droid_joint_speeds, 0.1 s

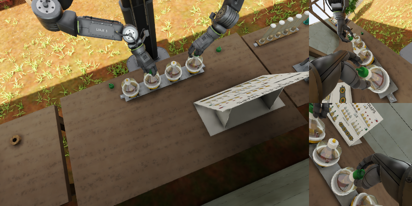R joints 82 44 -109 113 38 -54 73, 504 -110 151, -1 -1 -100, 95 31 -1, 28, tips 10 19 104, 20 58 105, 6 62 106, -8 36 47, -18 35 43. L joints 83 46 -106 91 119 -45 -61, 502 140 154, -1 -1 -100, -5 100 -1, 52, tips 13 -7 104, 20 -72 105, 5 -71 105, -8 -34 55, -18 -33 50. Torso joints 815. Base. Camera 957 -201 841, -38 6 -92, 35 93 -8

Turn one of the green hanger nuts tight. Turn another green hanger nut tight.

[0.61, -0.12, -0.74, -0.41, 1.80, 1.23, -2.51, 0.56, 0.006, 0.010, 0.001, 0.000, 0.000, 0.000, -0.011, -0.010, 0.000, 0.000, -0.005, 0.016, 0.000, -0.001, 0.011, 0.00, 0.00, 0.00, 0.00, 0.00, -0.01, 0.00, 0.36, 0.000, 0.000, 0.000, 0.000, 0.000, 0.000, 0.000, 0.000, 0.000, 0.000, 0.000, 0.000, 0.000, 0.000, 0.000, -0.002, 0.000, 0.000, 0.00]
